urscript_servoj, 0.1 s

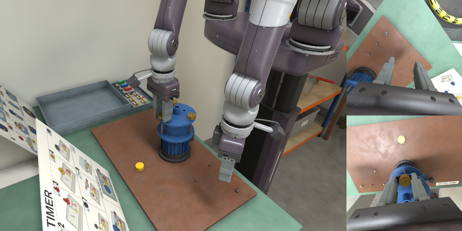R joints -27 41 33 77 0 29 -158, 442 8 201, 0 0 -100, 9 -100 0, 34. L joints 13 38 35 93 0 14 -67, 415 269 179, 1 0 -100, 81 58 0, 46. Torso joints 933. Base. Camera 784 547 639, -48 -67 -57, -83 56 3
servoj([-0.4777, 0.7202, 0.5712, 1.3480, -0.0021, 0.5020, -2.7525]) # right
rq_move(164) # right
servoj([0.2202, 0.6545, 0.6136, 1.6197, -0.0012, 0.2462, -1.1705]) # left
rq_move(130) # left
set_torso([0.933])
set_base([0.000, 0.000, 0.0000])

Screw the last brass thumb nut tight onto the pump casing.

servoj([-0.4783, 0.7234, 0.5697, 1.3448, -0.0055, 0.5051, -2.9233]) # right
